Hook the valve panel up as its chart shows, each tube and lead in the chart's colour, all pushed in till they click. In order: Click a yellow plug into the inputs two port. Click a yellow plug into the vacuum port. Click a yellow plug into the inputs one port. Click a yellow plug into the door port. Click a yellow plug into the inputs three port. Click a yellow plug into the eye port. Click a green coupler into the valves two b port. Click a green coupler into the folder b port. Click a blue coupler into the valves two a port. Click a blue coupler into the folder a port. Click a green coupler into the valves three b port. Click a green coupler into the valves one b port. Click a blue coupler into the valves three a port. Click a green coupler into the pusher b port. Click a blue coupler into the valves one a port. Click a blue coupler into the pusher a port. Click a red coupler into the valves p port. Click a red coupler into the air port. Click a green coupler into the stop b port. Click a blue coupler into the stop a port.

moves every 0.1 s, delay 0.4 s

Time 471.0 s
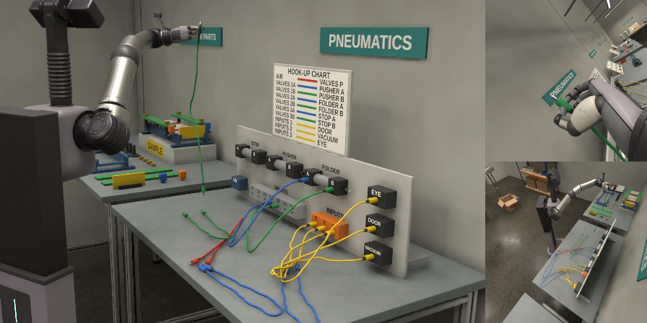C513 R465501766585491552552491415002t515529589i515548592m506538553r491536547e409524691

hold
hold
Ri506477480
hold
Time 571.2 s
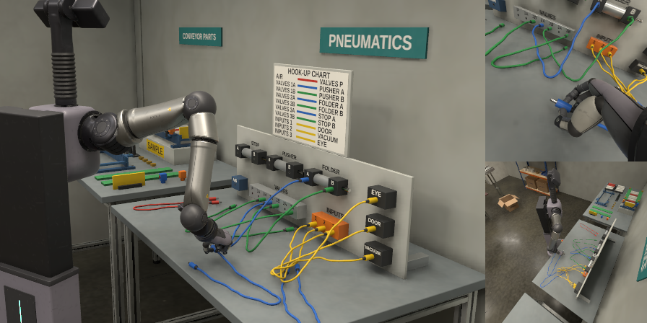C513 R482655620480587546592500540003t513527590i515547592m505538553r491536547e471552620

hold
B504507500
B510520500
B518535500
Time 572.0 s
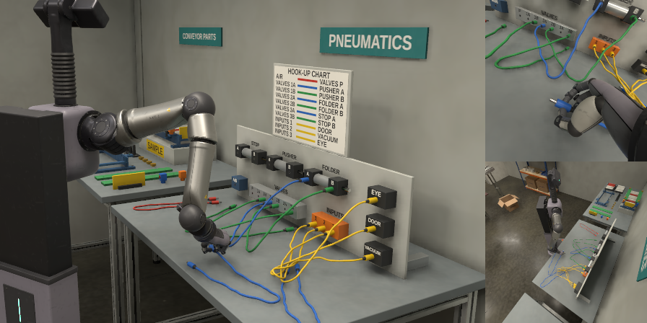C513 R478655626479586546592500540003t513527590i517547592m505538553r491536547e467552627

B507513500
hold
hold
hold
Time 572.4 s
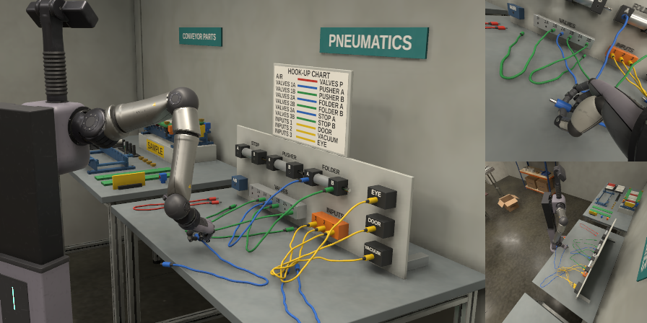C513 R468654643480587545592500540003t513527590i517547592m505538553r491536547e457552642

hold
hold
hold
hold
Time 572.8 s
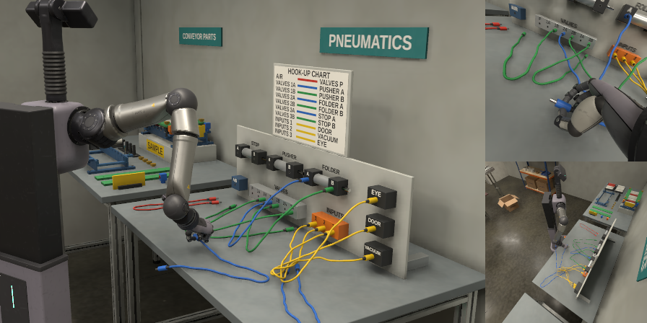C513 R468655643479587546592500540003t513527590i517547592m505538553r491536547e457552643

hold
hold
hold
hold
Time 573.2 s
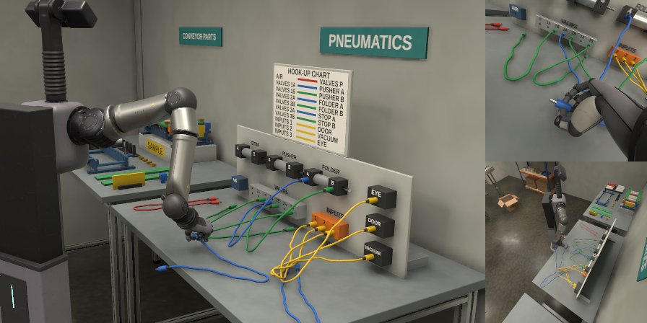C513 R468655643480587546591500540003t513527590i517547592m505538553r491536547e457552643

hold
hold
hold
hold
R503497504500502500500
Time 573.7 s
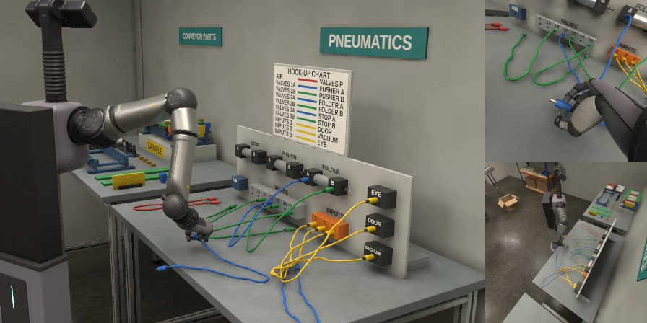C513 R468655643480587546592500540003t513527590i517547592m505538553r491536547e457552643

R507494508501505499500
R514489514502510498500
R519485520503515498500e498487511
R524482524504518497500e498484517
R526481527504519497500e497483518
R526482527503520497500
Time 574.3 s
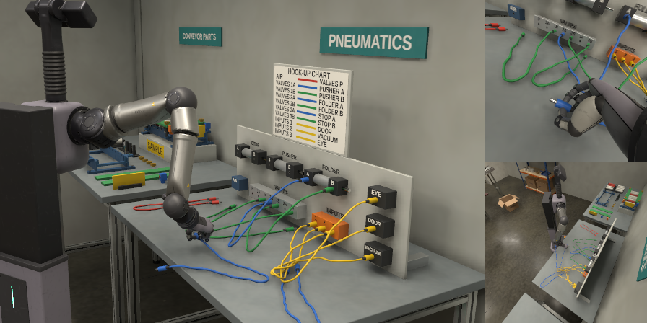C513 R469654644482586547593500537003t513527590i517547592m505538553r491536547e457550644

R525483528502521497500e495481518
R522485528501522498500e495482523
R520487528500523499500e494483525
R519489528498523500500e493483524
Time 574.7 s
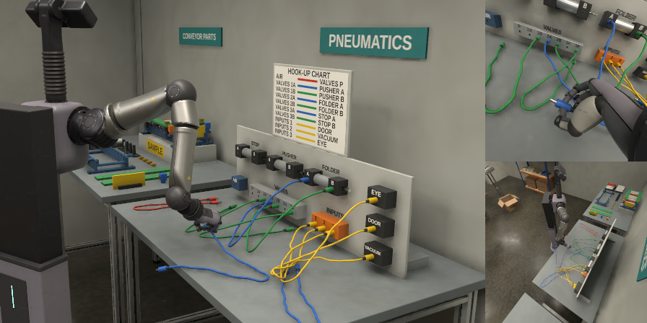C513 R478648652495585553598495518003t513527590i517547592m505538553r491536547e456544650

R519489528498524500500
R518489528498524500500
R518490528498524501500
R518490527498523501500t503513494i502486491
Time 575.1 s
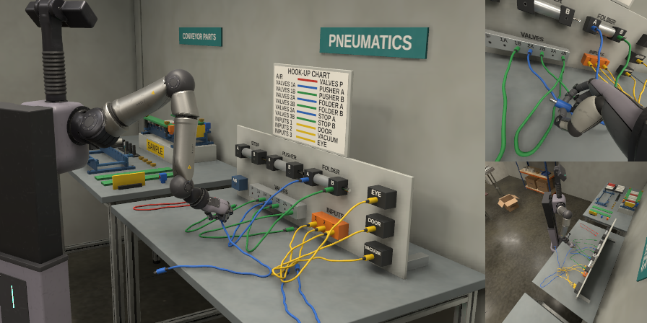C513 R487643662510584553599493491003t513527590i517547592m505538553r491536547e454538658

R518491527498523501500t503512495i501488492
R519493523499523502500t503513494i502487491
R519496518501523503500t503512494i502488492
R520501511503523504500t503514494i502487492
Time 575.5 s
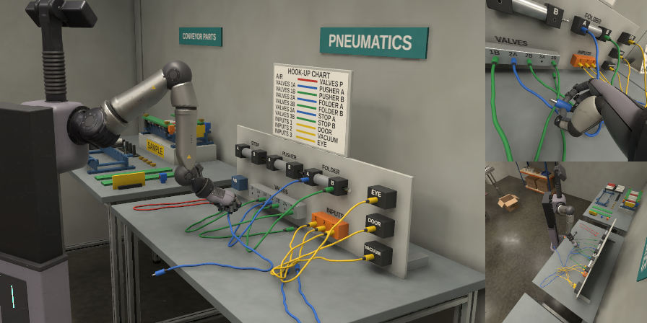C513 R495640672525586545592494461003t513527590i516547592m505538553r491536547e451533667

R520504505505523504500t503513494
R521507501506522504500t503512495i502488493
R521507500507522504500i502488492
R521509500507521504500
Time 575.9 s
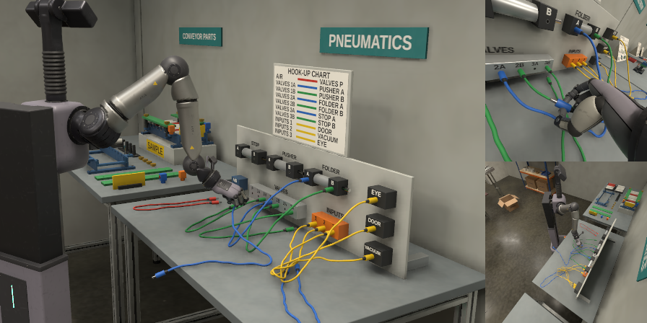C513 R502638678533586537578497438003t514527590i516547592m505538553r491536547e448532680

R522510502507520503500
R523513505506516502500
R524515509504511502500
R525516511502506501500
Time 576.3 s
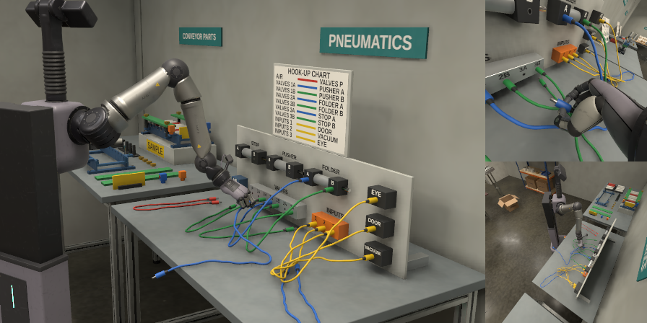C513 R509641678538586535560506420003t514527590i516547592m506538553r491536547e448536687

R524515513
R519510511t502512494
R513506508
Rt502513494i501488493
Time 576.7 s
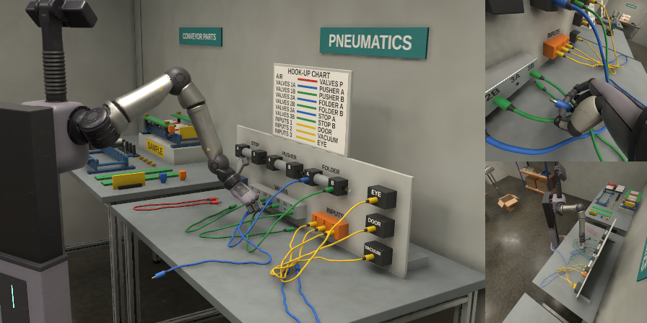C513 R517646680541585534547512412003t514527590i516547592m506538553r491536547e449545696

R502500502
hold
hold
hold
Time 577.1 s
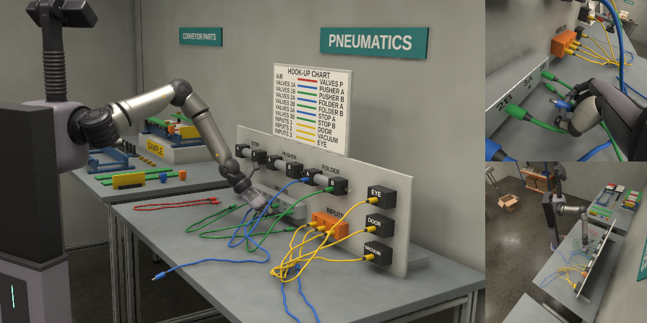C513 R523649684542585533546512412003t513527590i516547592m506538553r491536547e449552702

hold
hold
hold
R498499499
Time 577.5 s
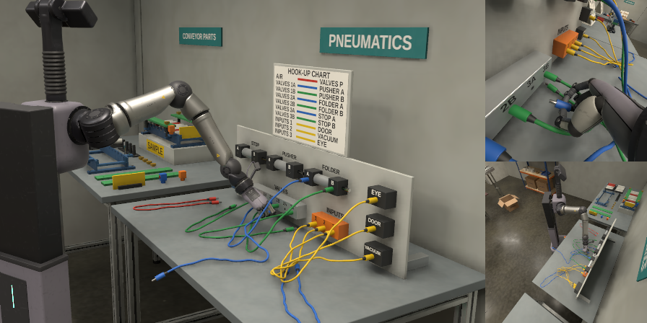C513 R524650684542585533546512412003t512527590i518547592m506538553r491536547e449552702

hold
hold
hold
hold
hold
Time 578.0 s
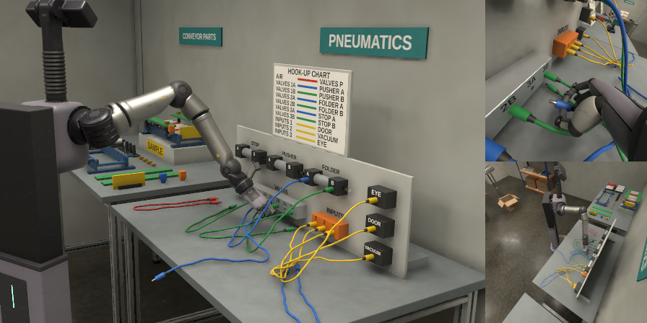C513 R524649684542585533546512412003t512527590i518547592m506538553r491536547e449552702

hold
hold
hold
hold
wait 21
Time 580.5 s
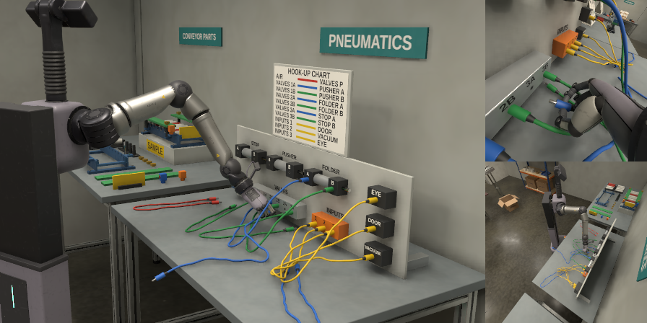C513 R524650684542585533546512412003t512527590i518547592m506538553r491536547e449552702

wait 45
R506499503501505497500
R511500506502509493500
R510501507502512491500
R505502505502513490500
R500501501502513490500
R499501500503512490500
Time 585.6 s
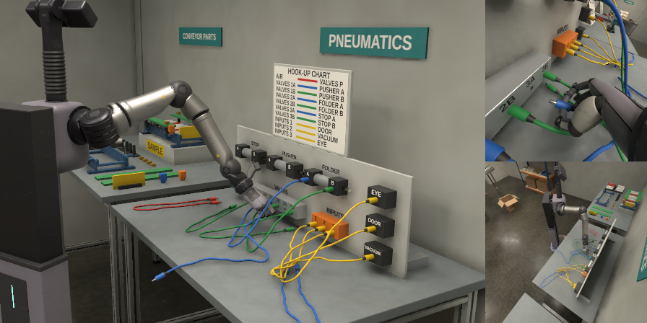C513 R526649684546583532542512410003t512527590i518547592m506538553r491536547e448555705

R499500501502509493500
R501500503
R503500504
R505499504
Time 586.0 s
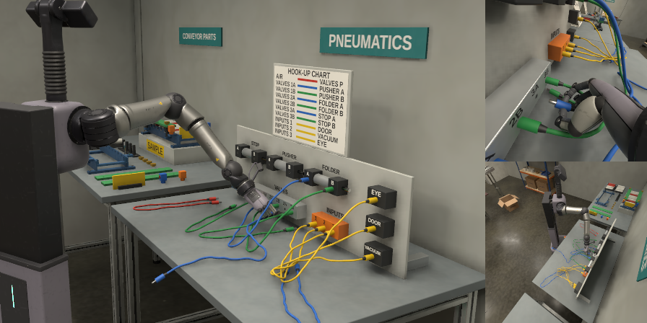C513 R527650685557577527531510405003t512527590i518547592m506538553r491536547e440568717

R504499502
hold
hold
hold
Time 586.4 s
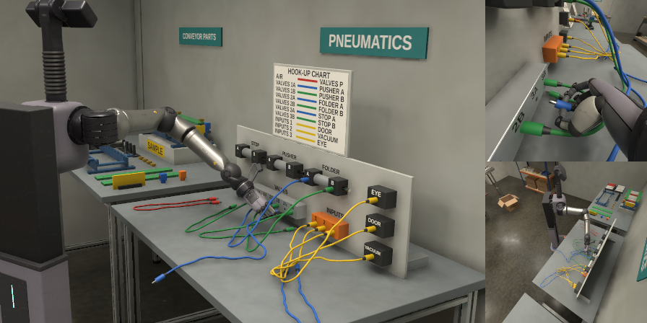C513 R528650686562574524526510404003t512527590i518547592m506538553r491536547e435578721

hold
hold
hold
hold
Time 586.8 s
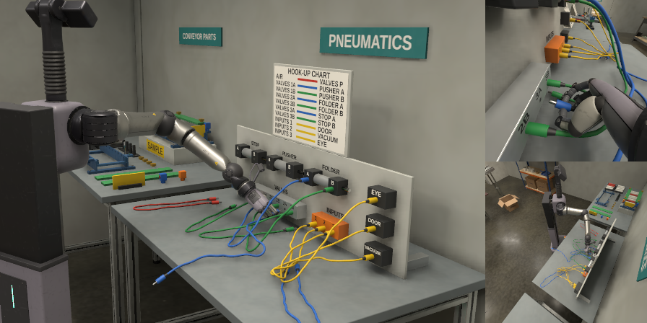C513 R529650686562574524526510404003t512527590i518547592m506538553r491536547e434579721

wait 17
R502501500497502495500
R504504502494504492500
R505504504494503492500
R504501506t504514493i500487492
R505499505t504516492i500485490
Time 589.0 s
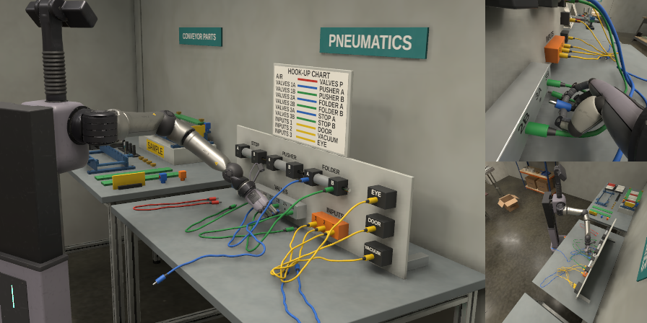C513 R530650686563574524525509404003t512527590i518547592m506538553r491536547e434581722

R505498504t505519490i502483488
R504498504t505521488i503481486
R504498504t506523486i504479484
R503498504t507524484i505478482
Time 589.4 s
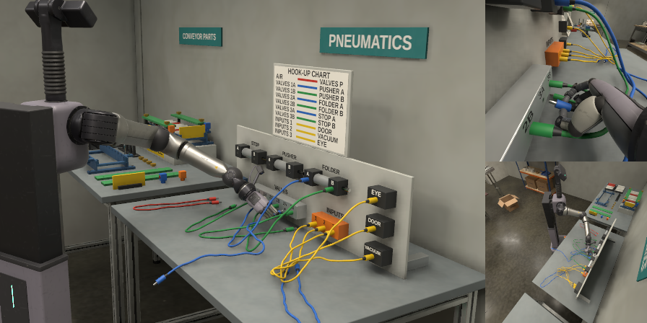C513 R531651687568571518523502403003t512527590i517547592m506538553r491536547e429593722

R503497503t507524484
R502497503
R501496503
R501495503
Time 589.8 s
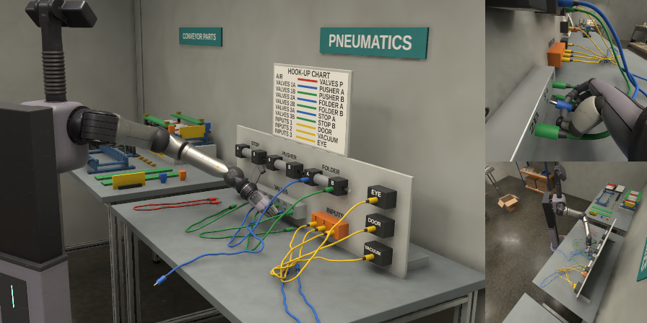C513 R533650688569571518523502403002t511528590i516547592m506538553r491536547e429594721

R500495502
R501495502
R501494502
R501494502
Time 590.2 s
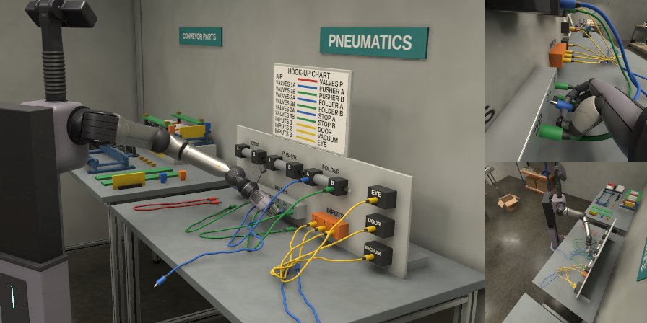C513 R533650688568571518523502403001t510529590i516547592m506538553r491536547e429594721

R501493502
R502494503t508524483i505477481
R502494503
R502494503
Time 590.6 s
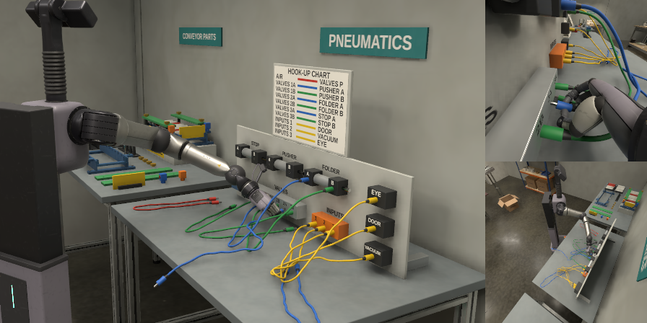C513 R533649688568571518523502403001t509529590i516547592m506538553r491536547e429593722

R502494503500500499500
hold
hold
hold
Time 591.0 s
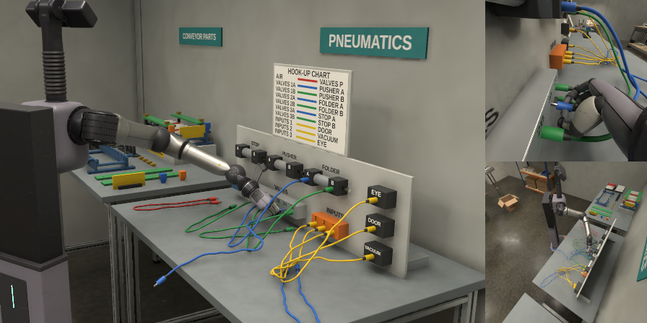C513 R534649688568571518523502403001t509529590i516547592m506538553r491536547e429593722

R502493506t510525482i506476480
R504492509
R505492512
R507493513
R508493513
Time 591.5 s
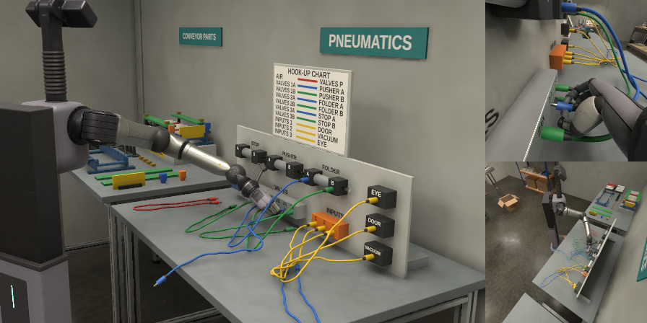C513 R534649688568571517523502403001t509529590i516547592m506538553r491536547e429594722

R508494514
R507495514
hold
R507495514
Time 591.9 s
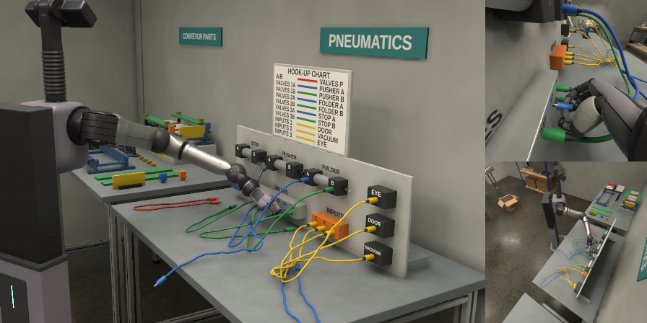C513 R534648689568571517522502403000t508530591i515547593m506538553r491536547e429594721

hold
hold
hold
R507495515
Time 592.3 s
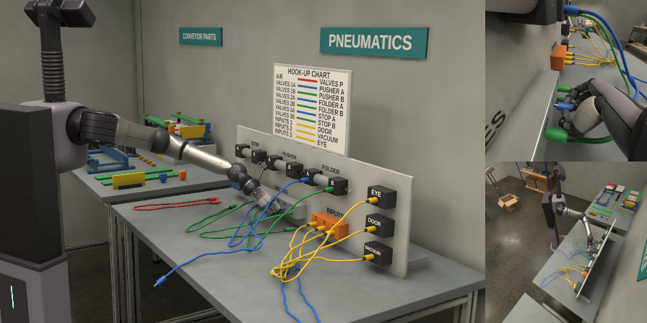C513 R534648689568571517522502402000t507530590i515547593m506538553r491536547e429595721

R506495516
R506495517
R506496518
R507494517
R507492516
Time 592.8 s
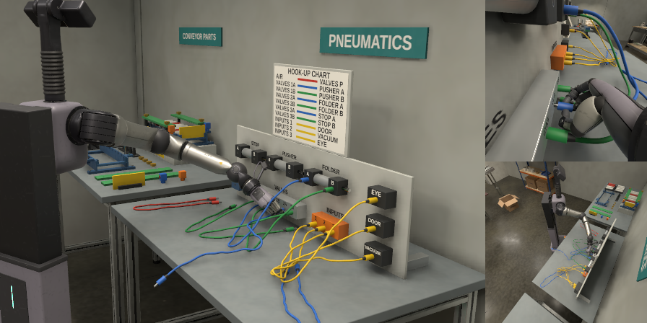C513 R534648689568571517522502402000t507530590i515548593m506538553r491536547e429595721

R508493516
R507495516
hold
hold
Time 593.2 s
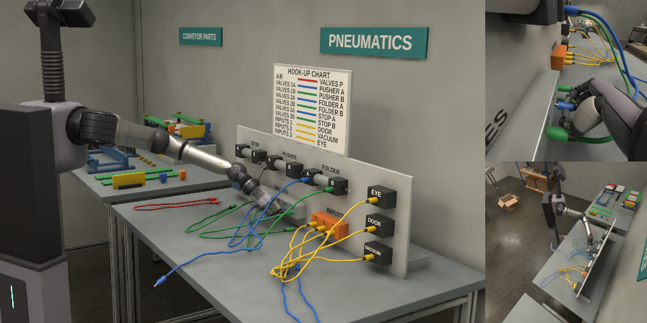C513 R534648689568571517522502402000t507531590i515549593m506538553r491536547e429595721

R507496515
hold
R508497515
hold
R508497516
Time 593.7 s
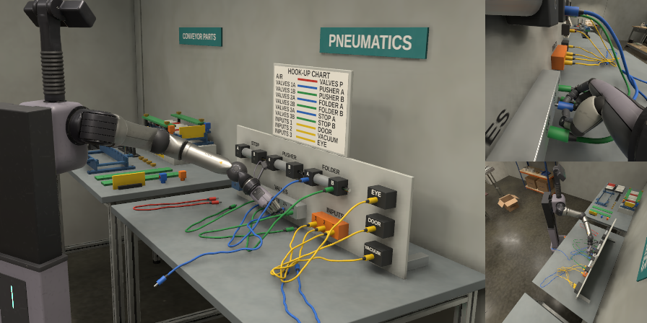C513 R534648690568571517522502402000t507531590i515549593m506538553r491536547e429595721

R507497518
hold
R508497517
R508496516
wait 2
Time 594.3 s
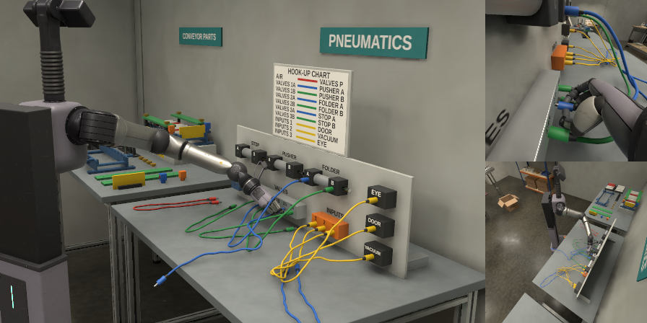C513 R534648690568571517522502402000t507531590i515549593m506538553r491536547e429595721

hold
R508497516
R508497517
R508498517
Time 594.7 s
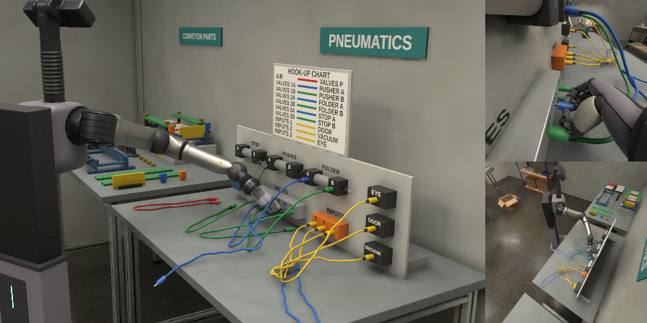C513 R534648690568571517522502402000t507531590i515549593m506538553r491536547e429595721

R508499517
R508497518
R508495519
R508496518
hold
R508497517
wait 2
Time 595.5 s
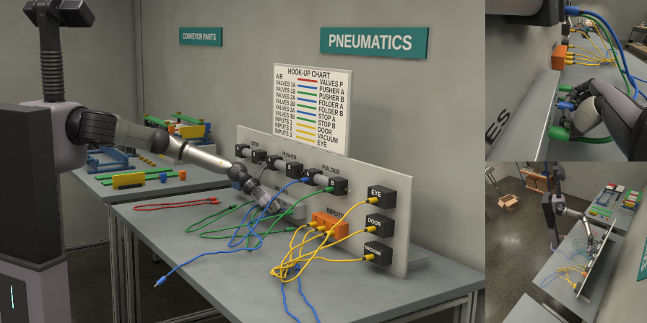C513 R534648690568572517522502402000t507532590i515549593m506538553r491537547e429595721

R507498514
R505498511
R504499508500499499500
R503499505501499500500
R503499504504497502500e509485500
R503499504508493505500e518465498
R504498504511491506500e528447492
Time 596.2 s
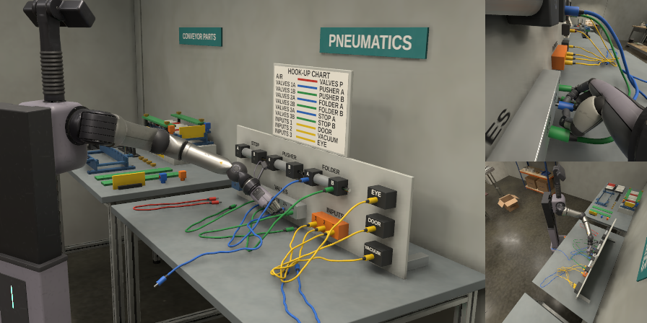C513 R534648690568571517522502402000t508531590i515549593m506538553r491537547e429594721

R503498505512490507500
R503498505511490507500e534439475
R502498506510490507500e527457476
R502498506507493505500e515476484
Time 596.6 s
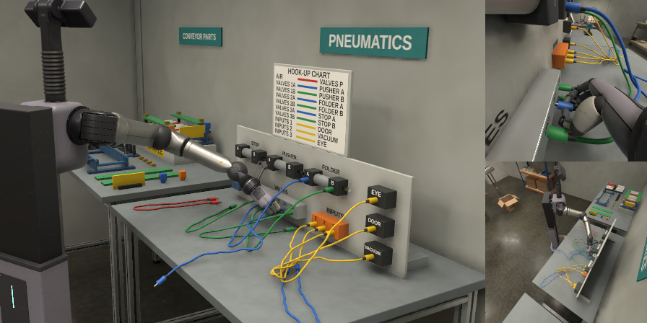C513 R534648690563573526527511404000t508531590i515548593m506538553r491536547e434584721

hold
R502498507502498500500
hold
hold
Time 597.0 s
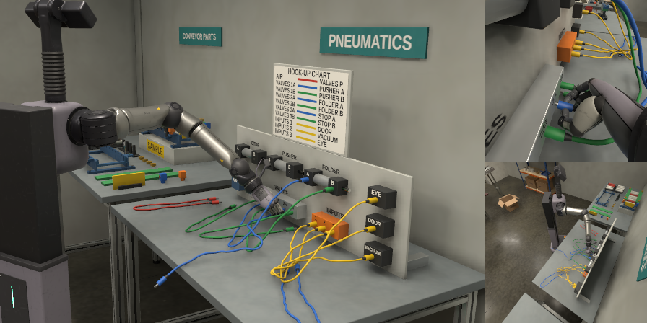C513 R534648690555574539534523409000t509530591i515548593m506538553r492536547e443568714

hold
hold
R504499507502499498500
R506500509502499497500
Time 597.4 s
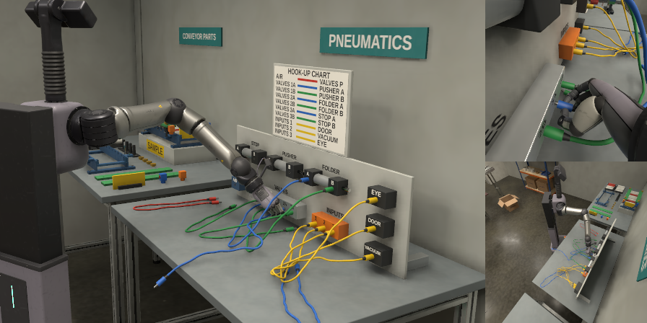C513 R534648690553574541535525410000t509530591i515549593m506538553r492536546e444568713

R507500510503500496500
R509500511503500496500
R509500512
R510500513
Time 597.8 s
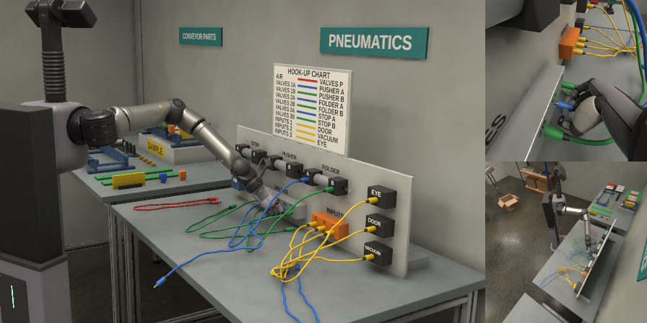C513 R534648690554574541535525410000t509530591i515549593m506538553r492536546e443569713

R510500514
hold
R509500514501498499500
hold
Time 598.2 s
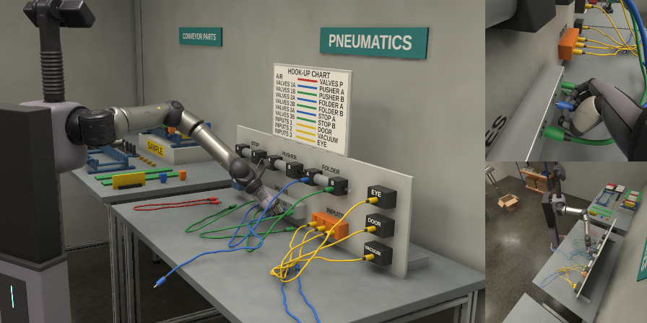C513 R534648690557571541535525410000t509530590i515549593m506538553r492536546e443570714

hold
hold
hold
hold
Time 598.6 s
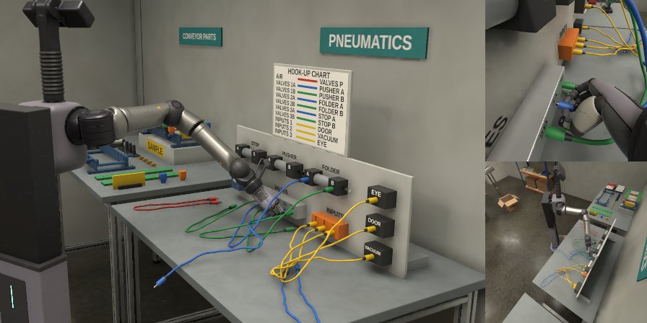C513 R535648690557571541535525410000t508531590i515549593m506538553r492536546e443570714

hold
hold
R507499511501498500500
R505498508501498501500
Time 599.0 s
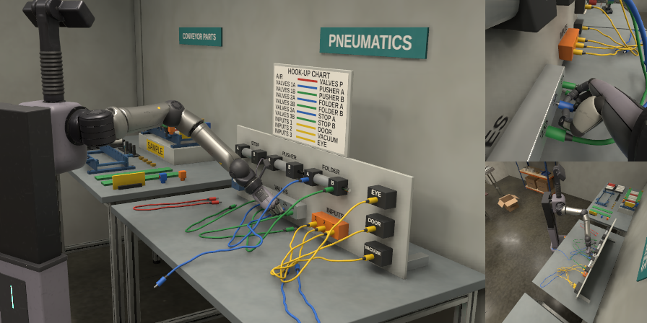C513 R535648690557571541535525410000t508531590i515549593m506538553r492536546e443570714

R504497507500497503500e501494498
R503496506499497504500
R504496508499497504500
R506496510
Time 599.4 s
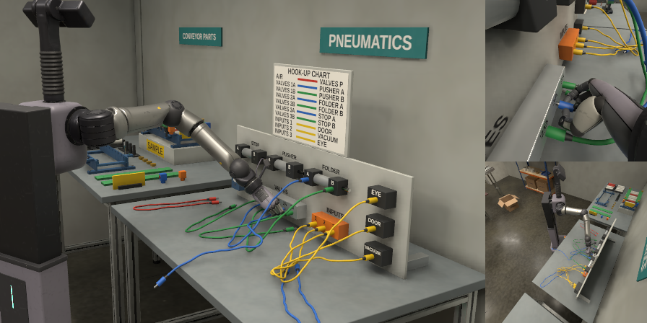C513 R535648690556571541535525410000t508531590i515549593m506538553r492536546e443570714

R507496512500498501500
R508496513
R509496514
R509496514
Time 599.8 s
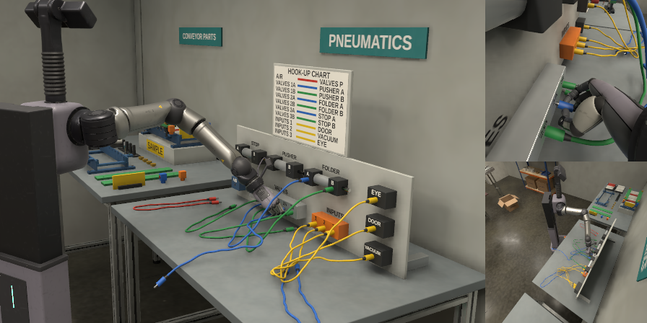C513 R534648690552575541535525410000t508531590i515549593m506538553r492536546e444568713

R509496514
R509497515
hold
hold
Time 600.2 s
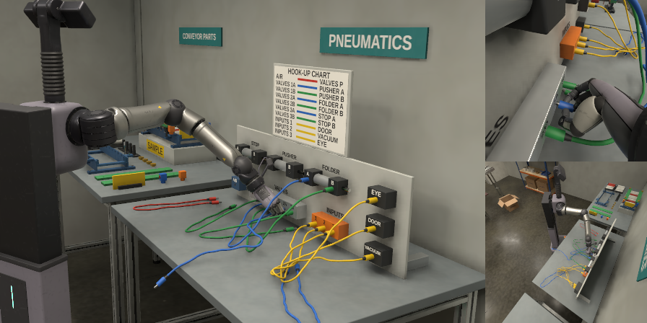C513 R534648690551575541535525410000t508531590i515549593m506538553r491536547e444569713

hold
R507496511
R504497508
R502497504
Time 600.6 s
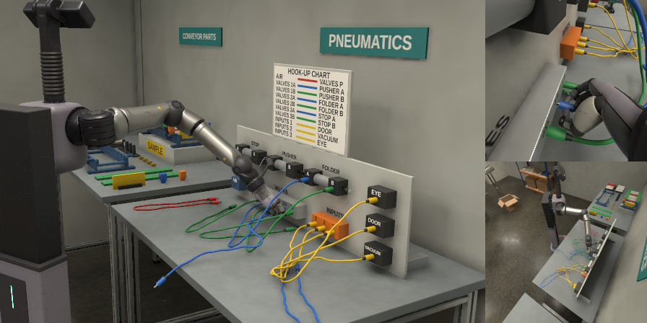C513 R535648690551575541535525410000t508531590i515549593m506538553r491536547e444570713

R500496502
R500496502
hold
hold
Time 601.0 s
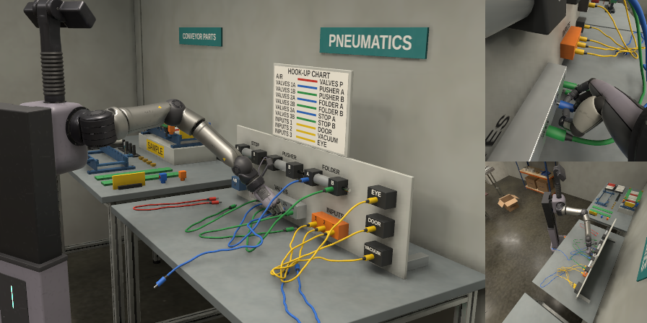C513 R534648690551575541535525410000t508531590i515549593m506538553r492536547e444568713

hold
hold
R501496503501498499500t509521486i506476482
R501496503500496499500t508517489i505478486
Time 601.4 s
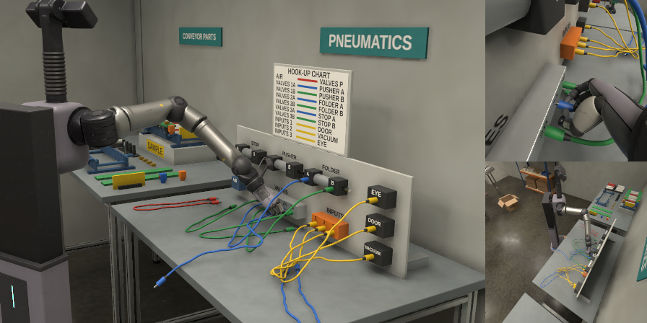C513 R534648690551575542536525410000t509531590i515549593m506538553r491536546e445566712

R501496502500494499500t507515491i504480488
R501496503500493499500t507514492i504482489
R501496503501494499500t507513493i504483490
R501496504501495499500t506512494i503484491
hold
Rt505512494i503485491
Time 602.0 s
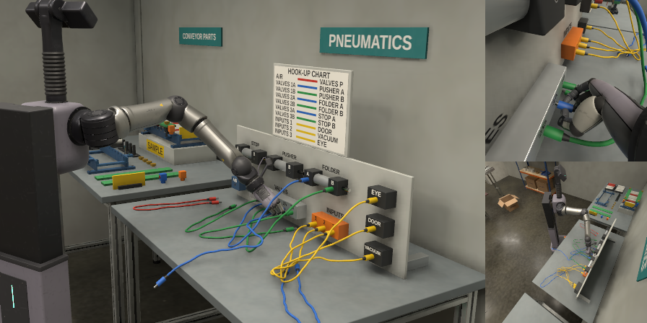C513 R534647690550575543539525412001t509530591i515549594m506538553r492536546e445567712

hold
Rt505511494i503485491
hold
hold
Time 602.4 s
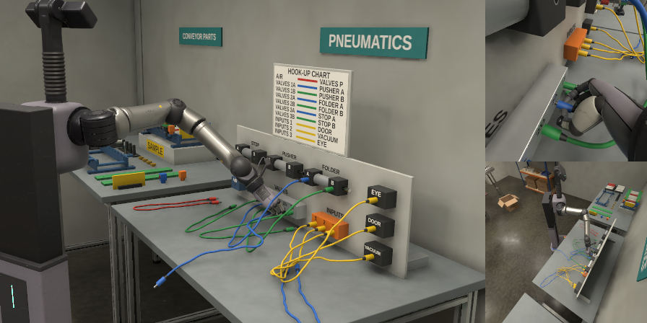C513 R534647690548575546543525413002t510529591i515549594m506538553r492536546e444568713

R502498503t505513493i503483490
Rt506520487i505477483m500500501r500500501
R502498503500499500500t508526482i507473477
R503498504500499501500i507473476
